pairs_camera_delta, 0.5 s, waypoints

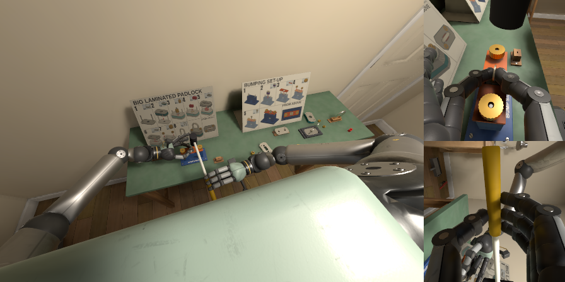R -6 166 562, -93 36 -11, -4 -40 -91, 12, tips 0 -15 145, 23 15 146, 0 14 146, -23 13 147. L -114 42 732, 89 -8 44, 30 83 -46, 0, tips 0 7 144, 23 -79 144, 0 -6 146, -23 -80 145. Base. Head -16 58. Camera 1599, 0 -52 -85

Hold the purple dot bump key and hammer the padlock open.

R: position x=-8 y=-1 z=+19 rotation rx=-3.8 ry=+1.9 rz=-1.1 grip=-11 thumb thumb_x=+0 thumb_y=+21 thumb_z=-10 index index_x=+0 index_y=-11 index_z=-4 middle middle_x=+0 middle_y=-13 middle_z=-5 ring ring_x=+0 ring_y=-11 ring_z=-4 | L: position x=-1 y=+0 z=+0 rotation rx=+0.0 ry=-0.1 rz=+0.0 thumb thumb_x=+0 thumb_y=-20 thumb_z=-11 index index_x=+0 index_y=+0 index_z=+0 middle middle_x=+0 middle_y=+31 middle_z=-21 ring ring_x=+0 ring_y=+0 ring_z=+0 | base forward=+0 left=+0 turn_left=+0.0 | head pan=+0.1 tilt=-0.1
